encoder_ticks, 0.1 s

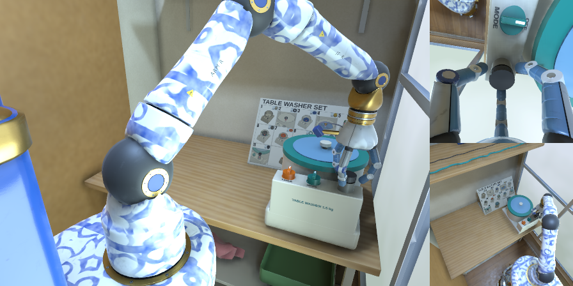R joints 22 38 -26 87 18 60 -32, 464 -325 210, 0 0 -100, 94 -34 0, 51, tips 0 -33 146, 29 17 147, -29 17 147. Torso joints 589. Base. Camera -246 -285 569, 83 40 -39, 43 -90 0
2294,2479,1757,3032,2253,2728,1687,51,0,-33,146,29,17,147,-29,17,147,589,0,0,2048

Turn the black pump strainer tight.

2346,2468,1835,3027,2197,2722,1407,51,0,-33,146,29,17,147,-29,17,147,589,0,0,2048
